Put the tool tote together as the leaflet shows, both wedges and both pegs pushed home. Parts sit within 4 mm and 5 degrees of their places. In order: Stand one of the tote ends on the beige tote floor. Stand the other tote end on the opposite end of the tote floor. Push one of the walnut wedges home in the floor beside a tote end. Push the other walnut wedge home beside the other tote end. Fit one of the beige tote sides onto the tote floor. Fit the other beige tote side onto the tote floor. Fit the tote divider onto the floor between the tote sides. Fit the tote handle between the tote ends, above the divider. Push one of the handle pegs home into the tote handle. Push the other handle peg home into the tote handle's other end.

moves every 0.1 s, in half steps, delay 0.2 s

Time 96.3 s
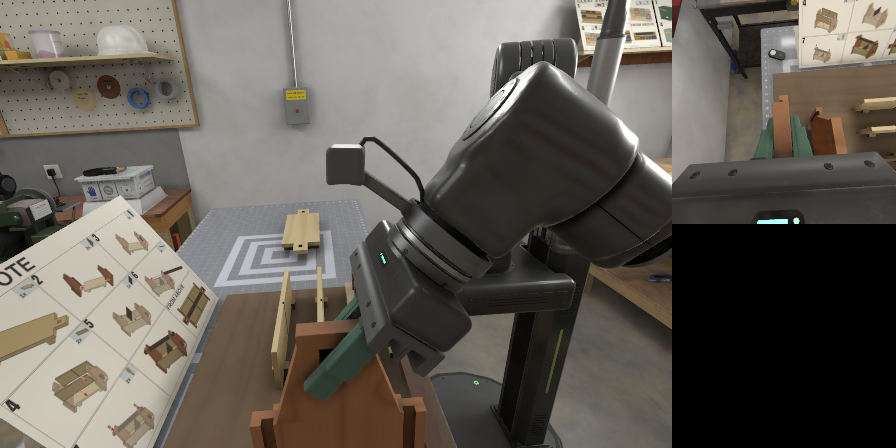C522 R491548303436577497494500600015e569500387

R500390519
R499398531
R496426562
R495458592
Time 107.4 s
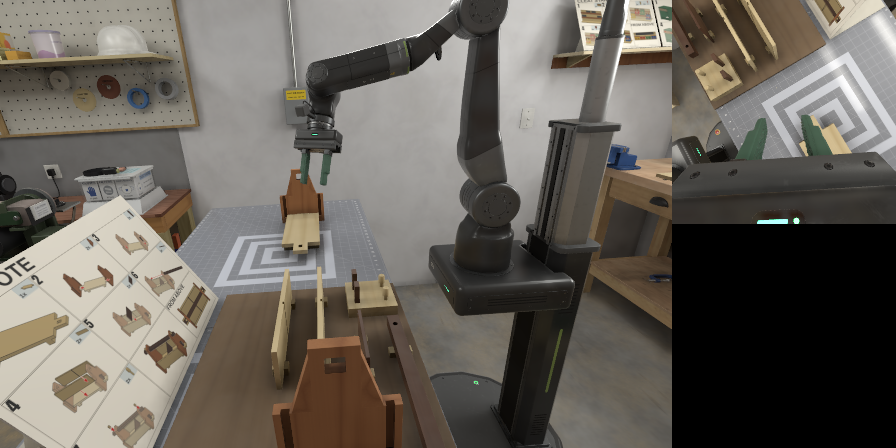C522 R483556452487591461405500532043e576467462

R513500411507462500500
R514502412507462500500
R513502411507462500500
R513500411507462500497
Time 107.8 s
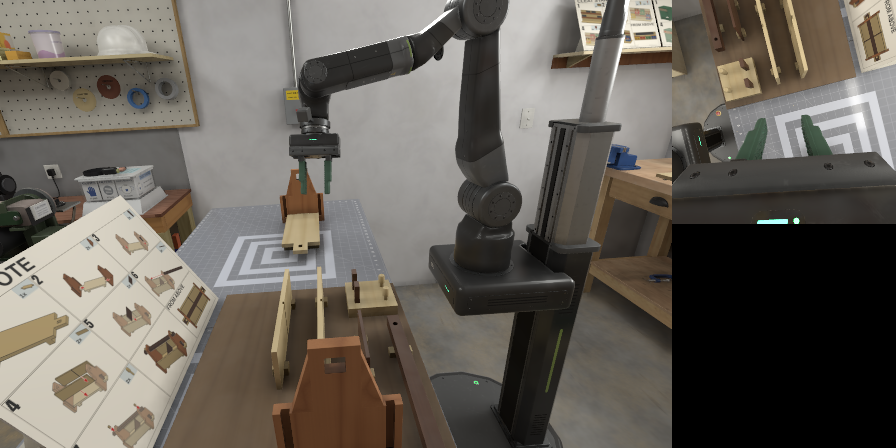C522 R485557436497593464400500508043e574468459

R512500412507462500500
R512500412508462503500
R513502413508462503500
R513500413506462502500
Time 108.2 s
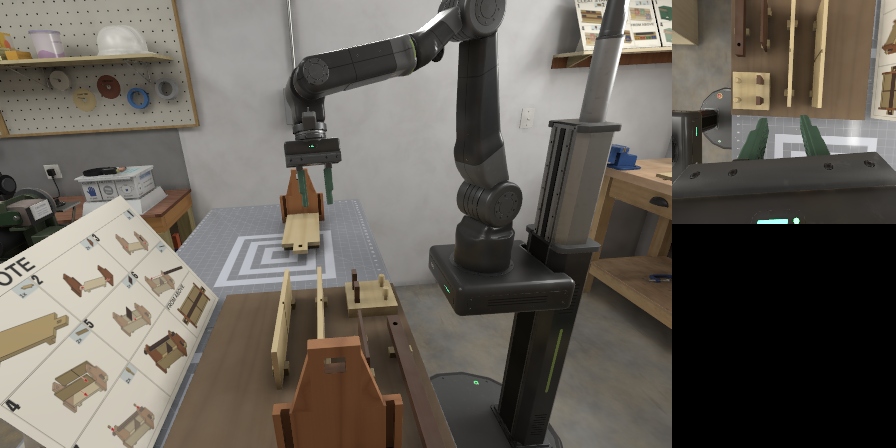C522 R487557416506595470402500479040e569469453

R510500414506462502500
R509500413507462504500
R510500414506462506500
R510500414506462506500
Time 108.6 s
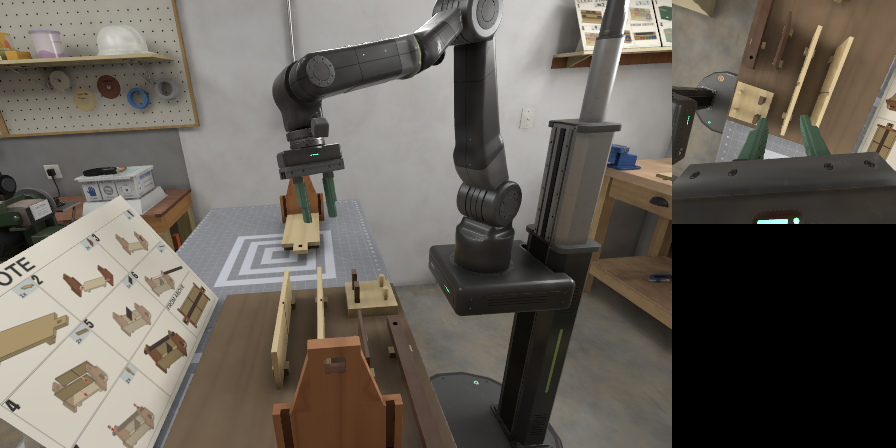C522 R489558395512597480414501449040e564472442

R509500416506462506500
R509500416506462506500
R510500414504462505500
R509500413503462507500
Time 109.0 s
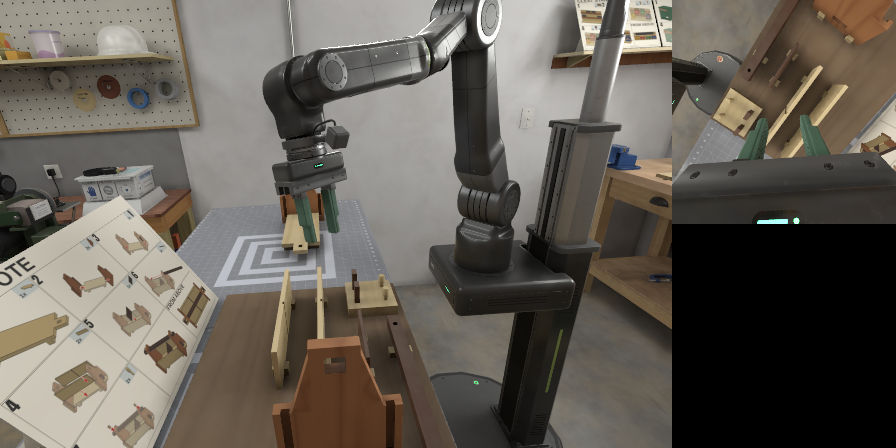C522 R491558378513598488429500429040e561475434

R508500414503462507500
R509500416503462507500
R508500414503462507500
R508500414502462508500
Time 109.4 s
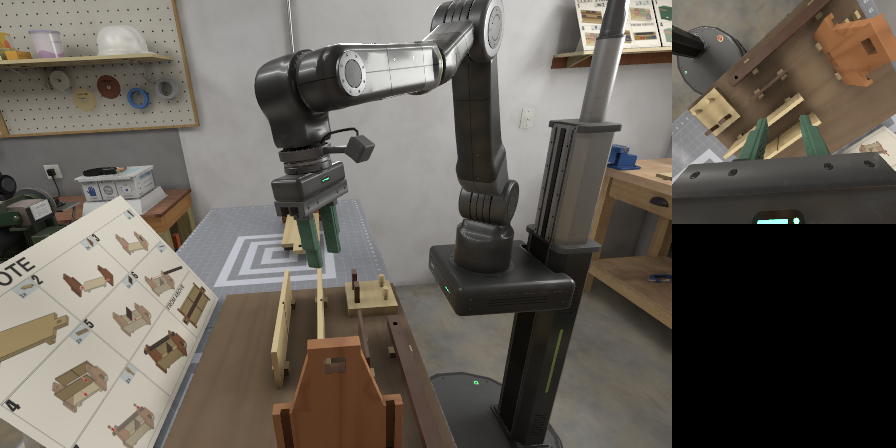C522 R492558359511599494452500412040e557481421

R509500413502462508500
R509500413501464510500
R508500414499464509500
R506500421500466507500
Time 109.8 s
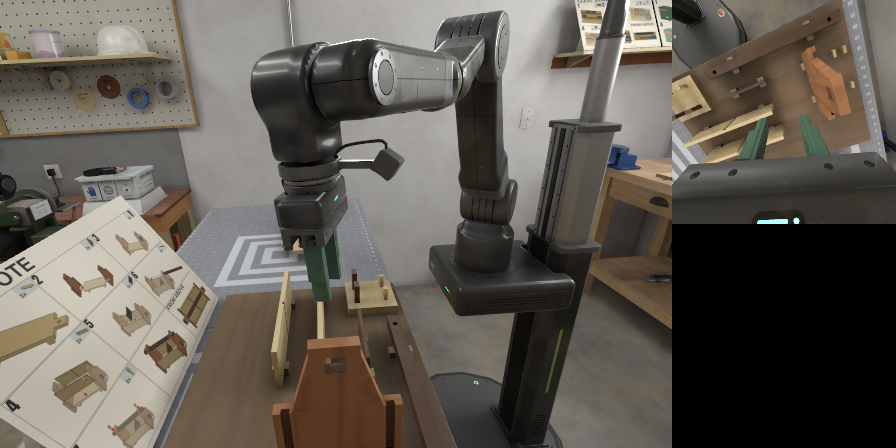C522 R494559338505600500482501402040e555491404

R506500435500472507500
R504500453498478506500
R502496478
hold
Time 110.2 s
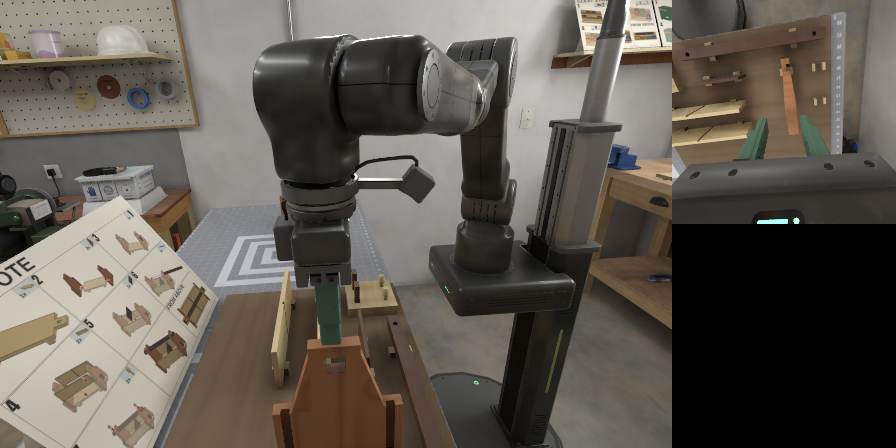C522 R494559323500600500503500400040e555500394

R503498502500500500500
hold
R503500502
R501510503
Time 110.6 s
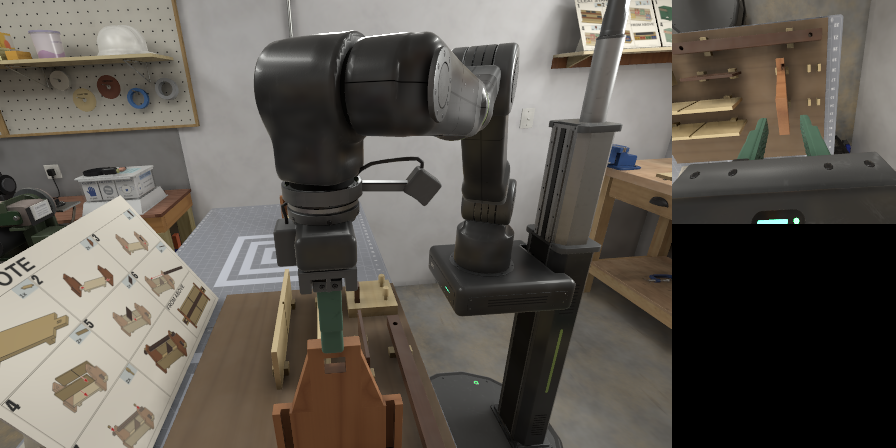C522 R495559322500600500505500400040e554501393

R501524503
R502540504
R503550502
R503556502
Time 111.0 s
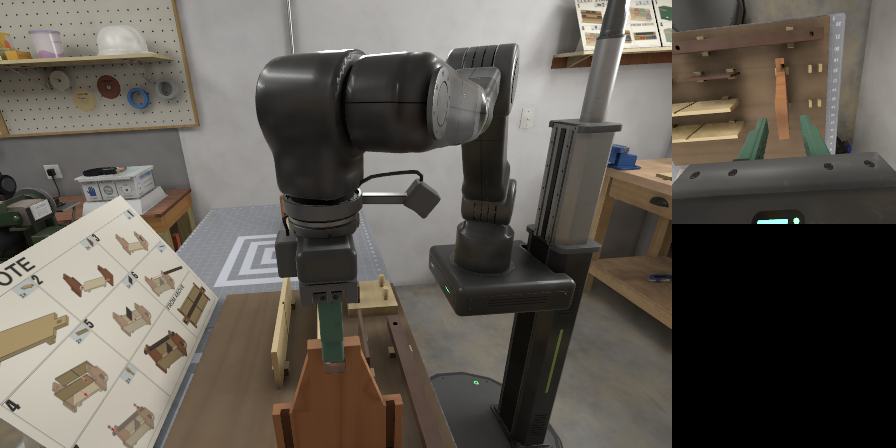C522 R494563322500600500505500400040e554501393

R503554502
R502540504
R502524504
R502510504
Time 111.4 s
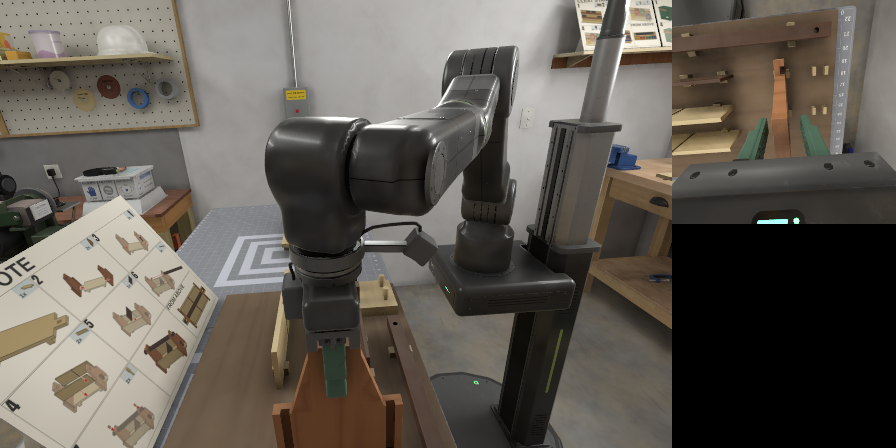C522 R495575322500600500505500400040e554502392

hold
hold
R502498501500500500460
hold
hold
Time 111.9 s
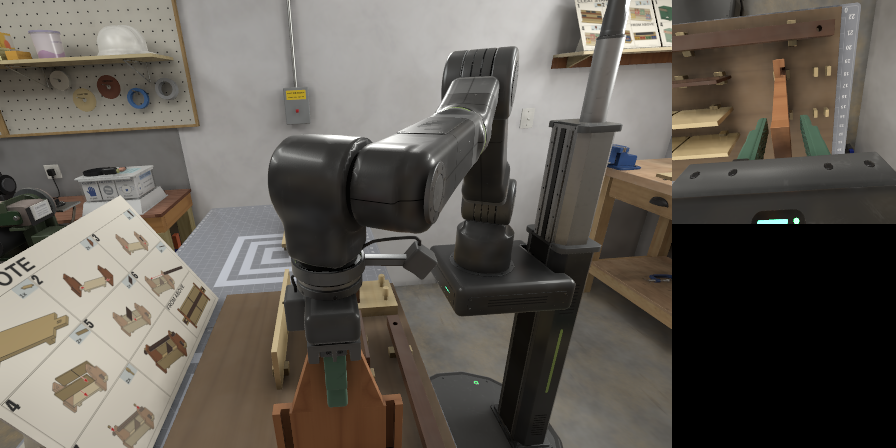C522 R495577322500600500505500400040e554502392

hold
hold
hold
hold
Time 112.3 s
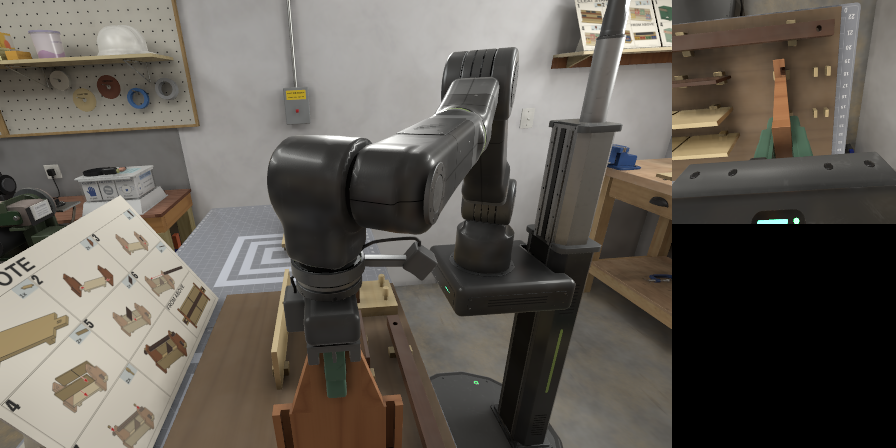C522 R495577322500600500505500400015e554502392

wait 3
R503496507
hold
hold
R502496504500500500500
hold
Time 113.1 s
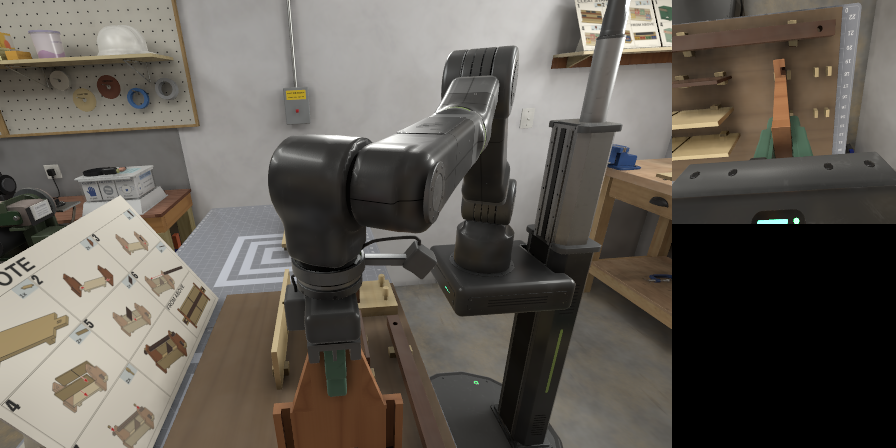C522 R495577323500600500505500400015e554502393

hold
R501482503
R502460504
R502438516500510500500
R500422529500522500500
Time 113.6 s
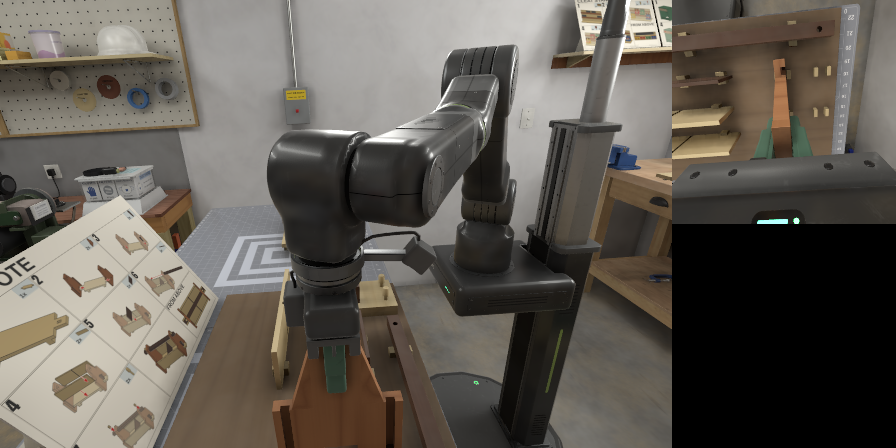C522 R495575323500600500505500400015e554502393

R498426539500530500500
R500442545500534500500
R500456548500538500500
R498460551500538500500
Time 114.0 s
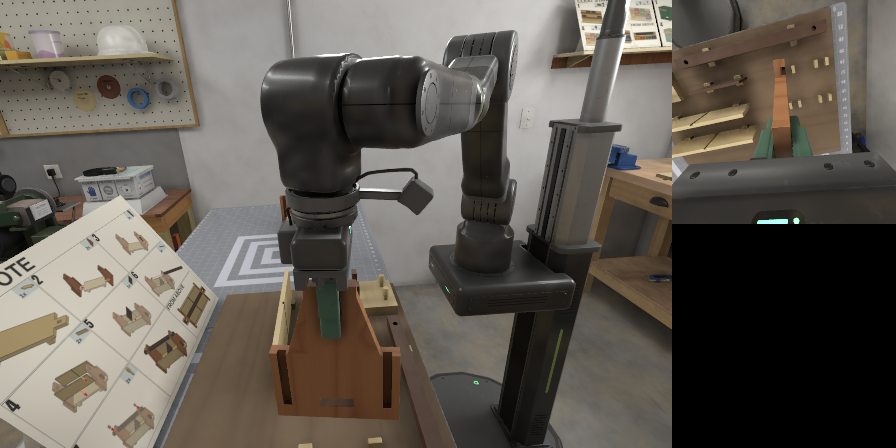C522 R494559330500600500485500401015e556495399

R496468554500538500500
R495474556500538500500
R493482559500538500500
R491488561500538500500
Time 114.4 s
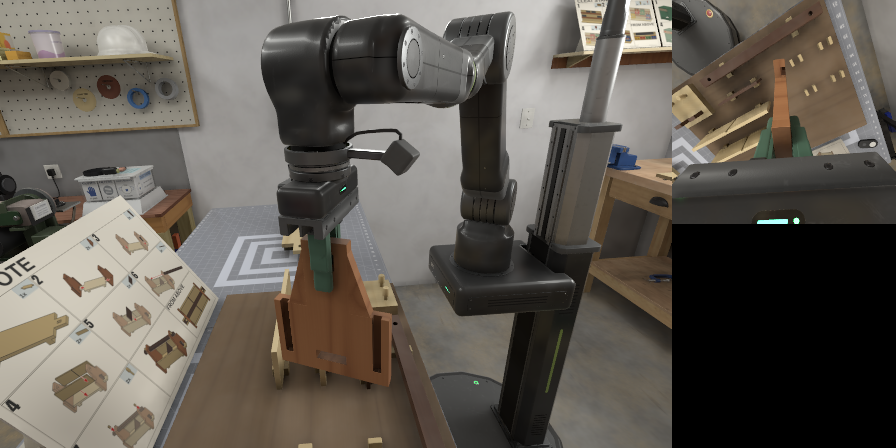C522 R493553341500600500457500410015e558488408

R490492563502538501500
R490494563502538501500
R489496565500538500500
R489496565500538500500
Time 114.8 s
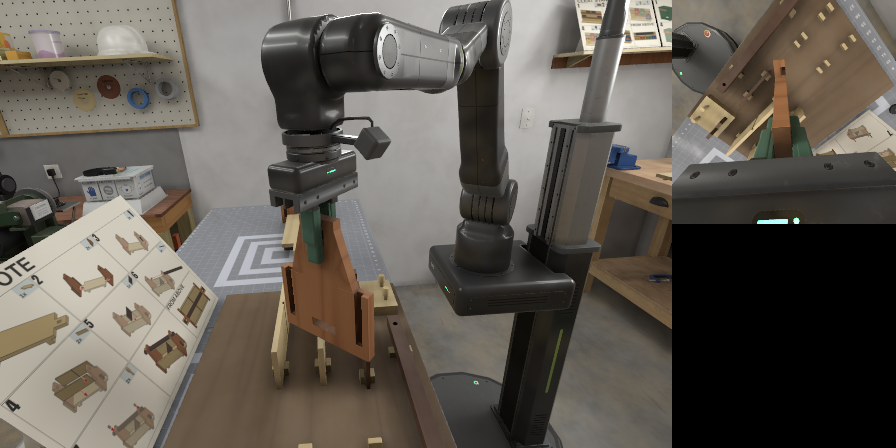C522 R491552352500600500436500423015e559484414

R489496565500538500500
R489494565500536500500
R489496565500538500500
R489496565500538500500
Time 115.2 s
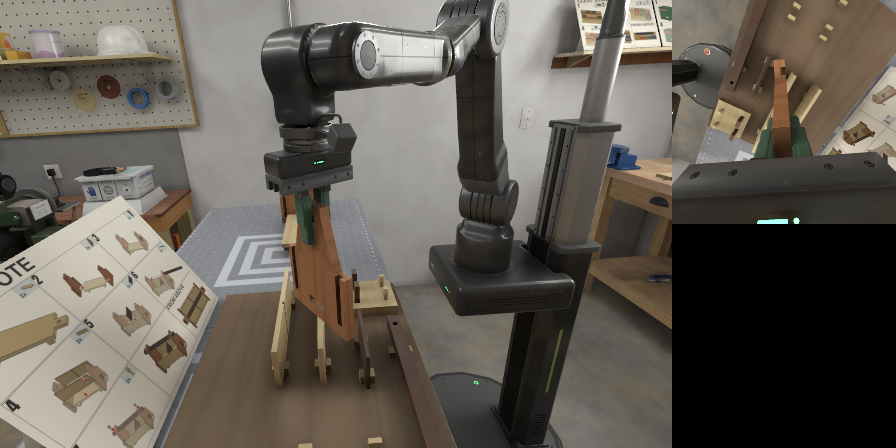C522 R488551367500600500415500447015e560479424

R489496565500538500500
R489496565502538501500
R489496565502538501500
R489496565500538500500
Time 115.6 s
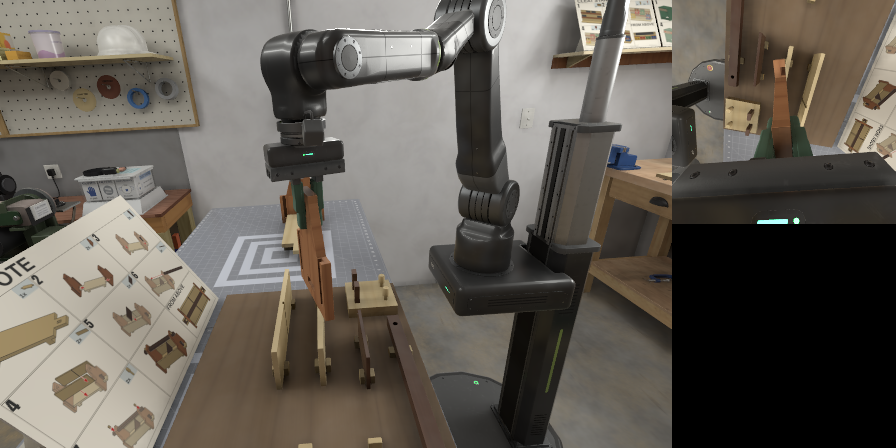C522 R485551381500600500404500474015e561476431

R489496565500538500500
R489494565500538500500
R489496565500536500500
R491496566500538500500
